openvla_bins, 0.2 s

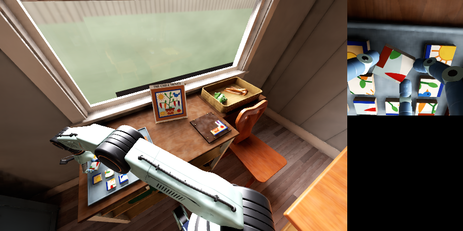R -450 271 668, 0 69 72, -2 -72 69, 44, tips 0 -47 147, 18 10 148, -19 11 147. Base. Camera 717, 0 -69 -72

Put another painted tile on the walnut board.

132 126 128 128 128 128 52 128 128 128 128 128 128 128 128 128 128 128 128
